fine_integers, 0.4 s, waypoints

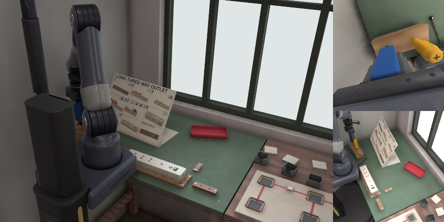R 239 272 166, 0 0 -100, 7 -100 0, 42. Base. Camera -794 -747 882, 78 43 -45, 49 -87 3
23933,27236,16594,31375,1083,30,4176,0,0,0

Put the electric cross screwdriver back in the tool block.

23988,27237,16429,31373,1083,29,3335,-7,-3,0
